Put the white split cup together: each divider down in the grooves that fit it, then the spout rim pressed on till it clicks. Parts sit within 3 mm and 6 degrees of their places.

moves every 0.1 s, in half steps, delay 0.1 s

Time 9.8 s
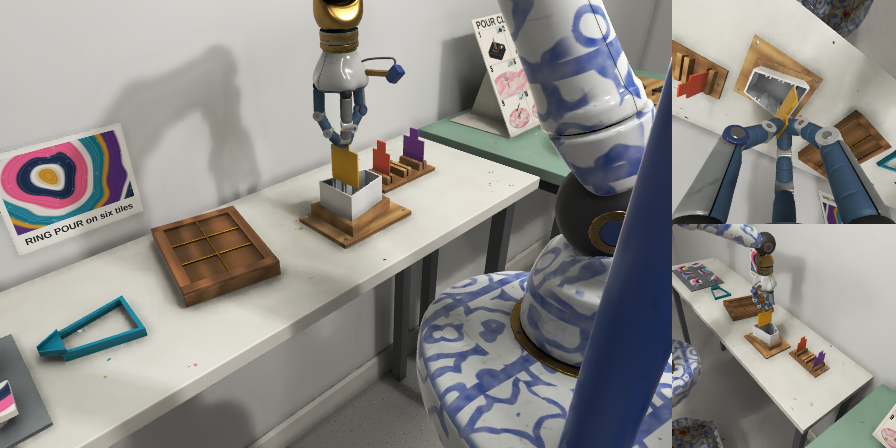C531 R498581454501600503425502434000t500491647i506504646m494504646e533490383

R502512499
hold
R500502500
hold
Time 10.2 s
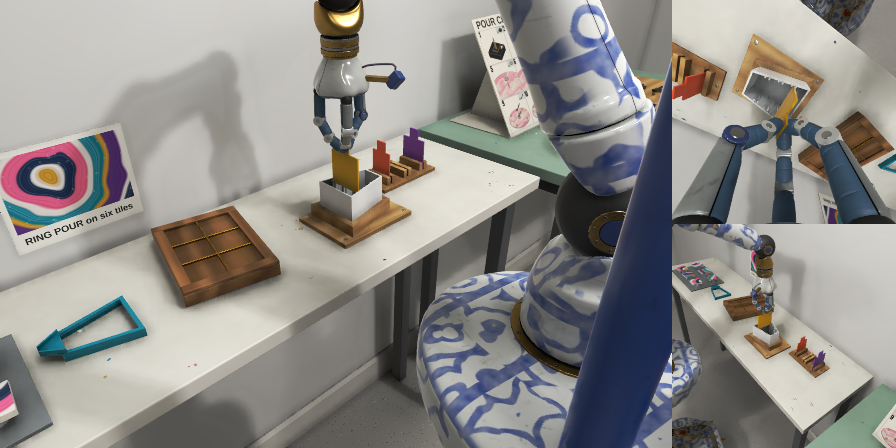C531 R499582453501600502425502434000t500490647i506504646m494504646e533491384

hold
R500518500
R500540500
R500558500
R500562500t500514493i489490492m511490492e475516512
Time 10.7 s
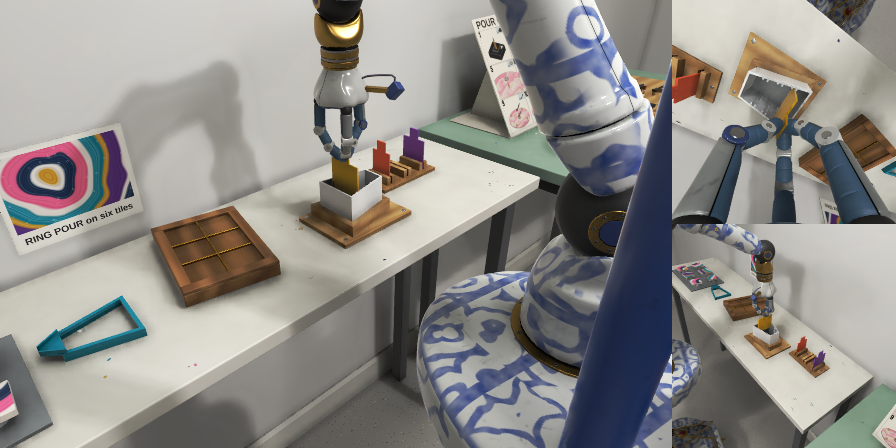C531 R499590454501600502425502434000t500490647i506504646m494504646e531492385

R500550500t500505498i496496498m504496498e477514508
R500534500t500499500i501500500m499500500
Rt500499500i501500500m499500500
R502504499t500499499i501501499m498500499
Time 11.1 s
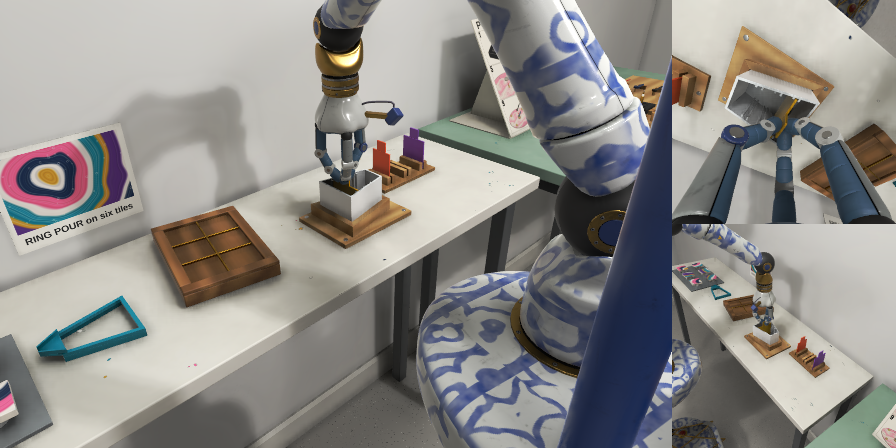C531 R499597454501600502425502434003t500488647i507505647m493505647e527494387

Rt500498499i502501499m498501499
Rt500496500i505502500m495502500
Rt500496499i506503500m494503500
Rt500500499i503501501m498501501
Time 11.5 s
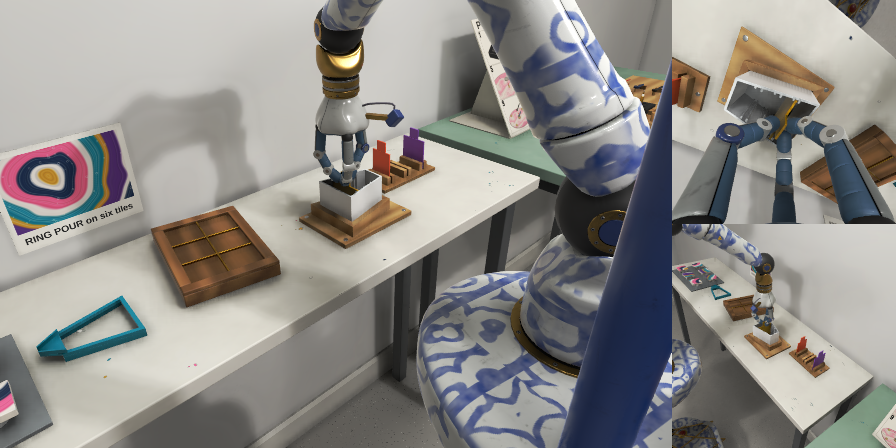C531 R499597453501600502425502434012t500484647i511507646m489506646e527494387

R500488500t500496500i506503501m495503501
R500470500
R504460507i504502500
R511460517m498501500
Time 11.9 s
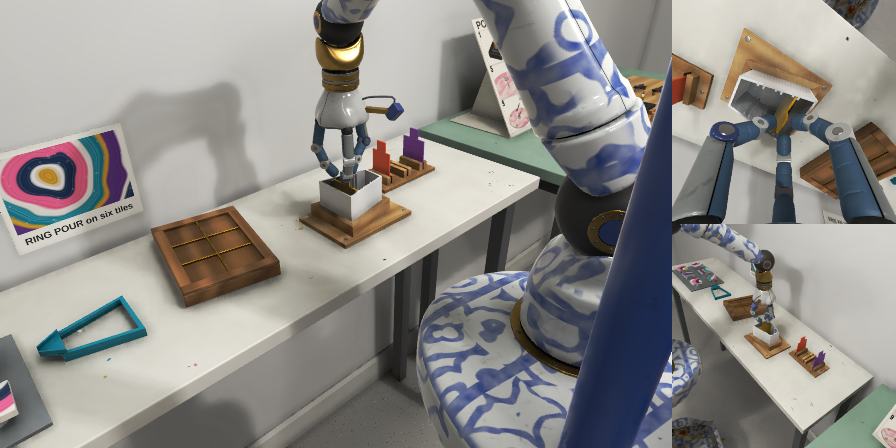C531 R499593454500600503425502434021t500481647i516509647m484509647e529493386

R523470533
R534486550
R545498569
R553502580498500501500
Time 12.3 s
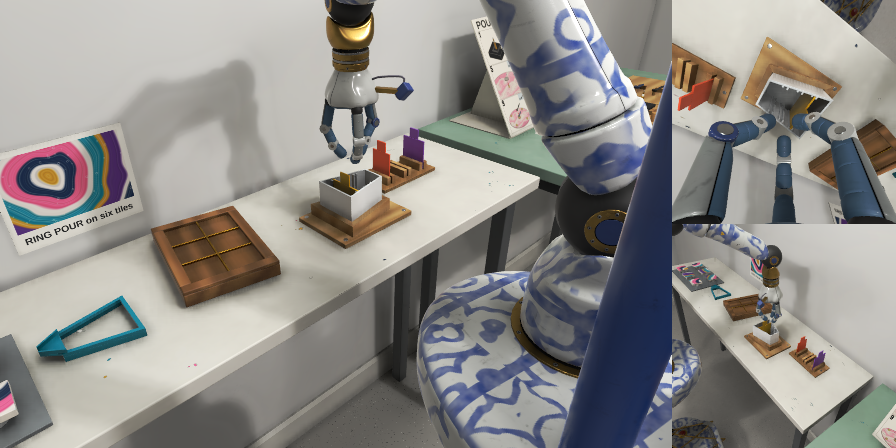C531 R504589462500600502425502434023t500481647i517510647m483509647e531493389

R558504584e496530559
R559504586
R556504585
R559504586500500500500
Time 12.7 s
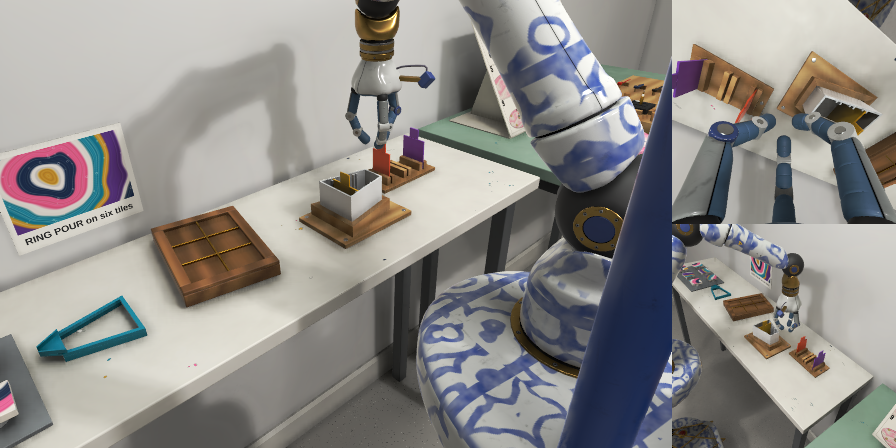C531 R517590482500600501425501434023t500480647i517510647m483510647e531501405

R559504586
R558504584
R557504583
R552504577500500500500
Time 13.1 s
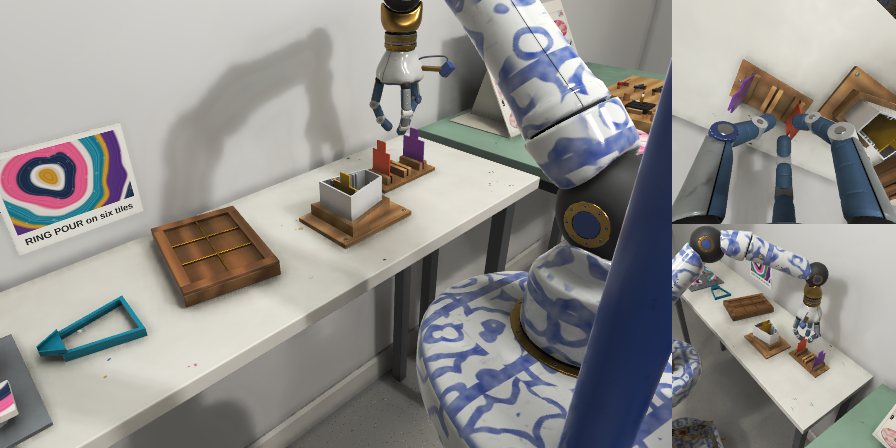C531 R530591500500600500425500434023t500480647i517510647m483510647e536511420

R541504562
R530502543
R517500523
hold
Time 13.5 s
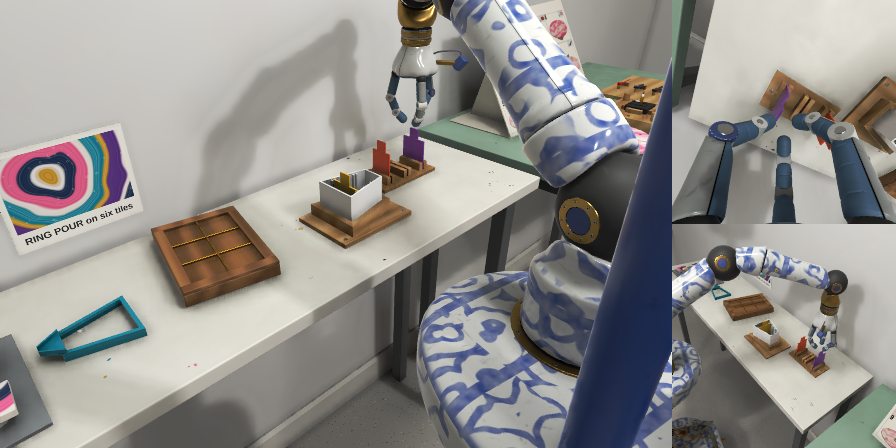C531 R537591509500600500425500434023t500480647i517510647m483510647e540519428

R499500503
hold
R500500500
R500506500e492504498
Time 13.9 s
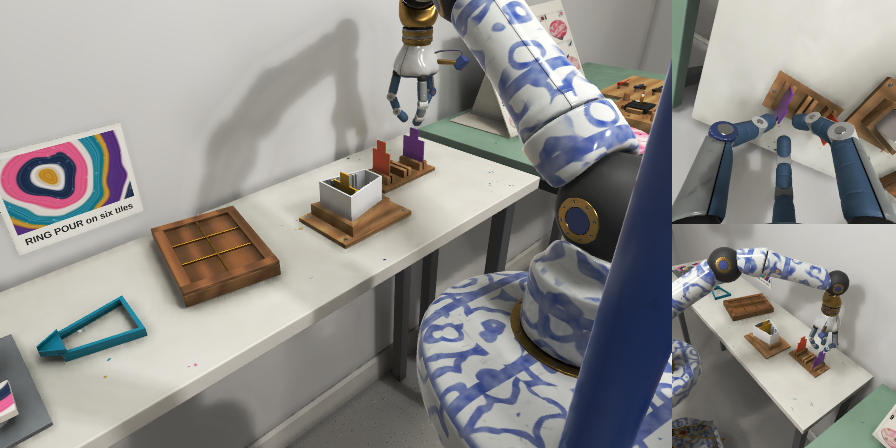C531 R536591510500600500425500434023t500480647i517510647m483510647e540519429

R498516501500502500500t500501500m501500500
R497526499t500505500i496498500m505497500
R500526500t500505500
R500524500t500505500i496497500m505497500
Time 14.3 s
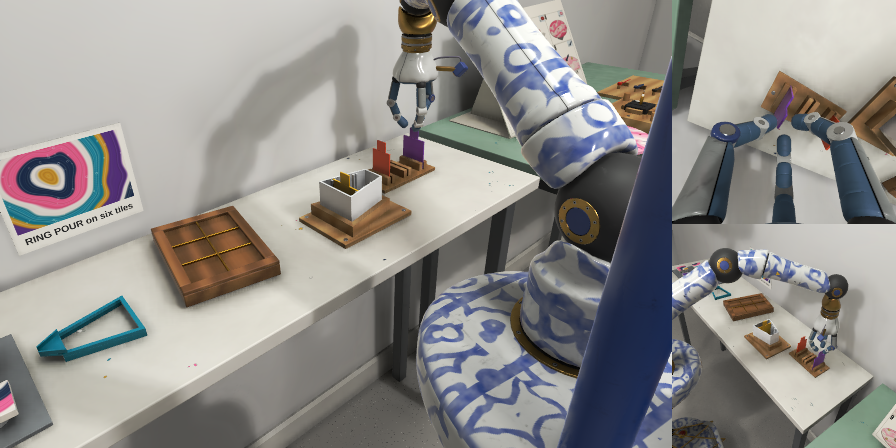C531 R536596510500600500425500434016t500484647i514508647m487508647e539520429

R500522500t500505500i496497500m505497500
R500514500t500505500i496497500m505497500
R500506500t500505500i495498500m505497500
Rt500501500i495497500m501499500
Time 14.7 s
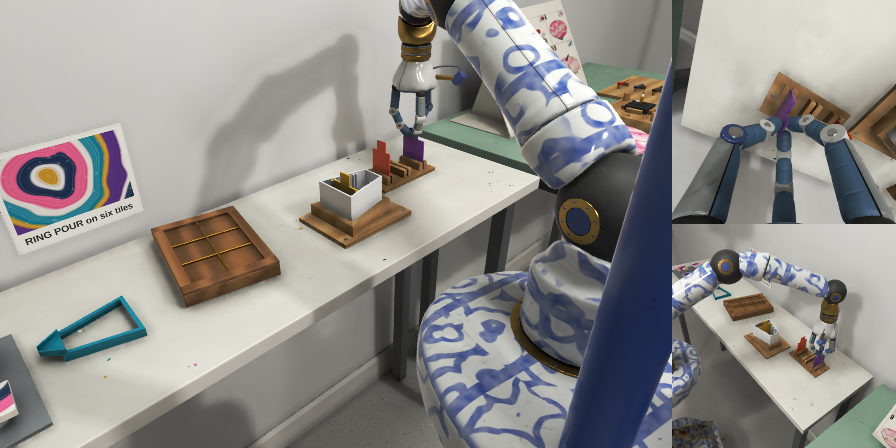C531 R536599510500600500425500434006t500489647i510506647m491505648e539521429

Rt500500499i495497499m500499499
Ri494496499
Rt500509496i493495495m510494494
Rt500516493i487492491m518490490
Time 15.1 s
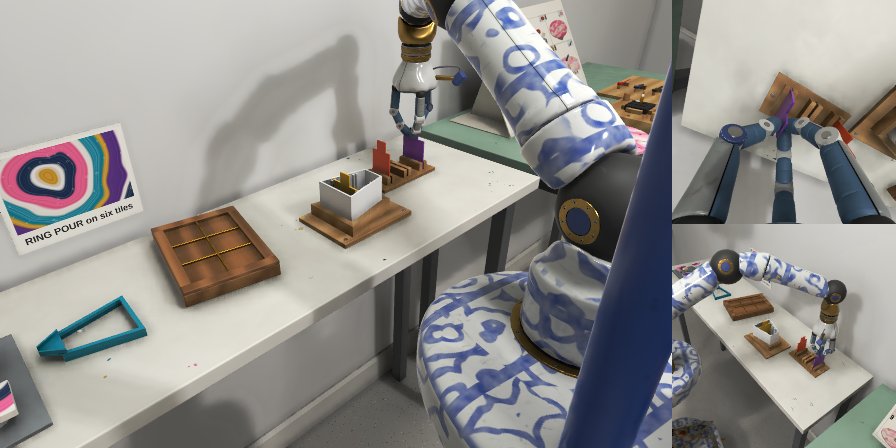C531 R536599510500600500425500434002t500489647i506504647m492505647e539521429

Rt500519490i483489486m522487485
Ri482488486m519487486
hold
Ri482488486m519487486
hold
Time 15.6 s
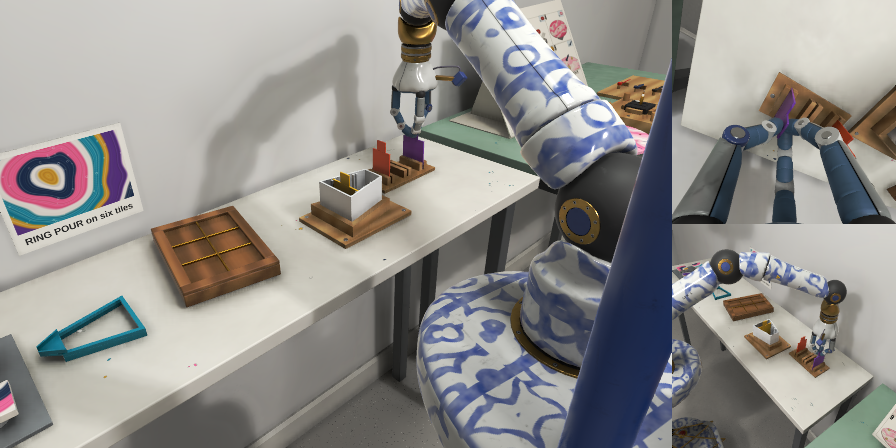C531 R536599510500600500425500434000t500491647i506504646m495504646e539521429

hold
R500486500
R500466500
R500436500
R502412499
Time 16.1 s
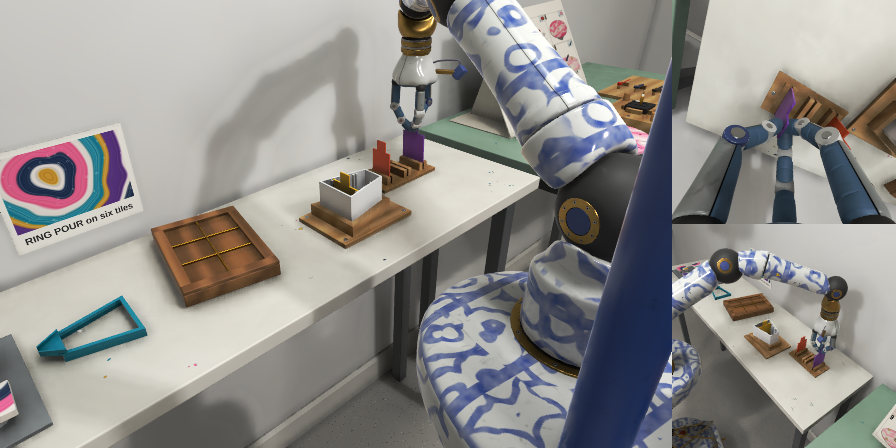C531 R536594510500600500425500434000t500491647i506504646m495504646e539520429

R499404494
R492414486
R481436469
R468462451e475458450
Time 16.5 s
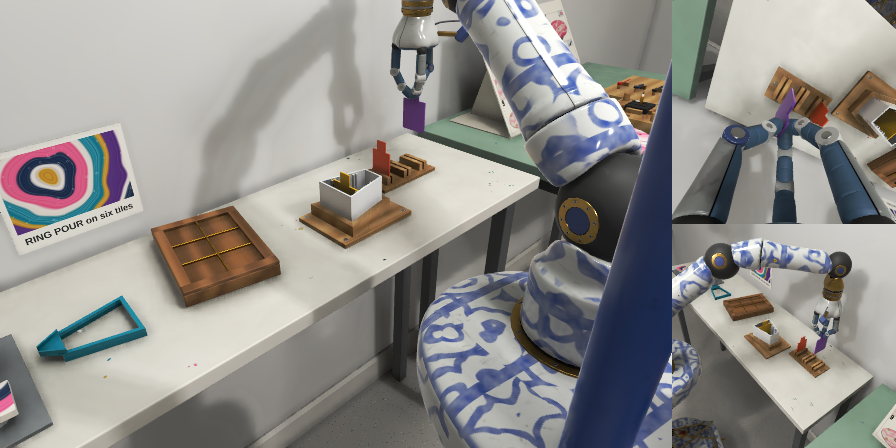C531 R535576508500600500425500434000t500491647i506504646m495504646e542516427

R455480431502498499500
R444492415t500516491m520487485
R442498407499500498500
R440500403
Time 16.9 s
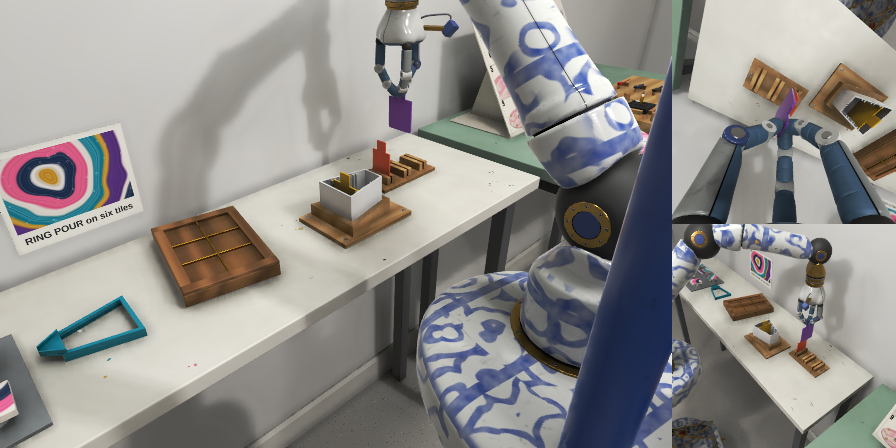C531 R524572490500600501425501434000t500491647i506504646m495504646e535502409

R439500406499500498500m519487486
R441500405
R442500407
R443498410e502474437
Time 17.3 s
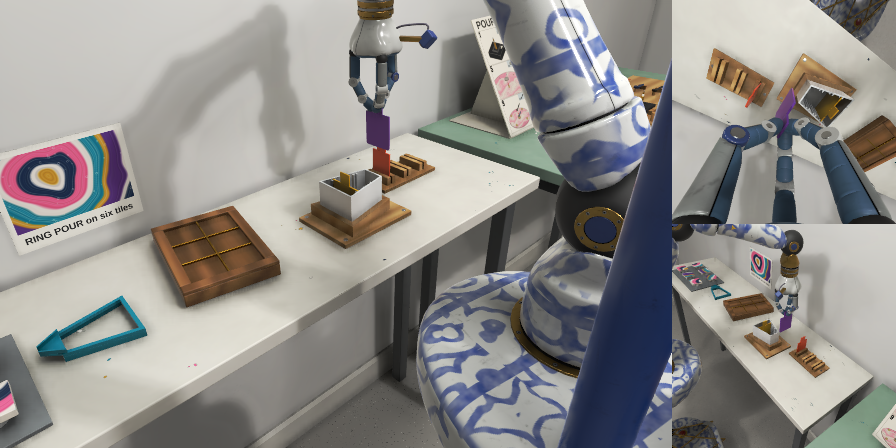C531 R511572470501600502425502434000t500491647i506504646m495504646e535493393

R451504424
R462516443
R478526469m519487485
R490532485
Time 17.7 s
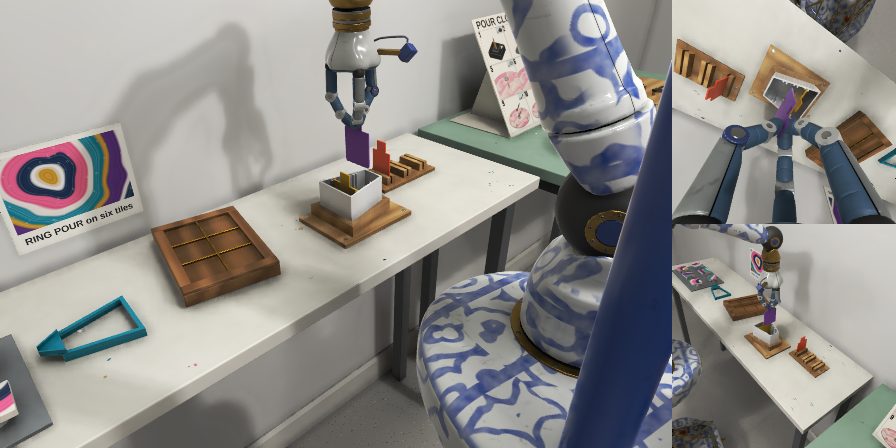C531 R503574458501600502425502434000t500491647i506504646m495504646e535490386

R497528495500498500500
hold
hold
hold
